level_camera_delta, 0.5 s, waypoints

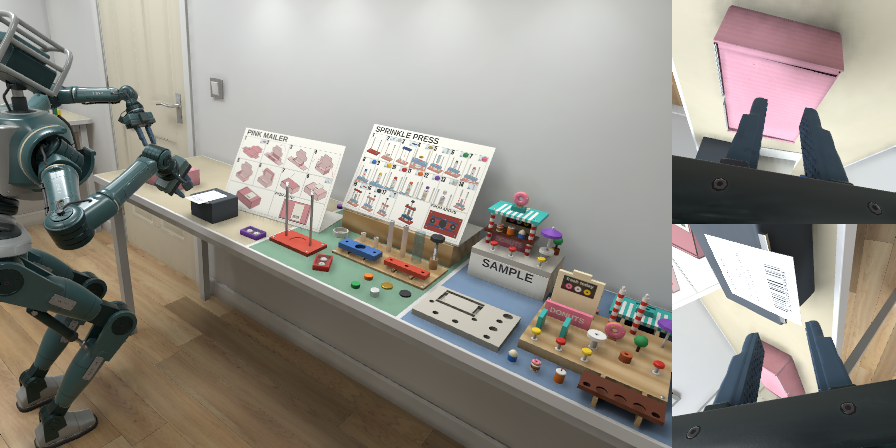R -451 481 1362, 10 68 73, -41 70 -59, 36. L -745 456 1837, 42 86 -27, 54 0 84, 29. Base. Camera 600, 3 39 92, 100 -7 0

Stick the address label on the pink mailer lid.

R505502490503506501500 L500501500500500500500 B500500500
